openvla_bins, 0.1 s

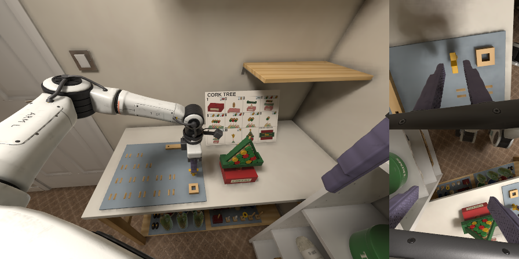R 271 93 175, 0 76 65, -94 -23 26, 128. L -5 156 562, 0 75 66, 8 65 -75, 34. Base. Head 20 41. Camera 569, 0 -76 -65

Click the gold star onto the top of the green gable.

128 128 128 128 128 128 255 128 135 133 128 128 128 68 128 128 128 128 128
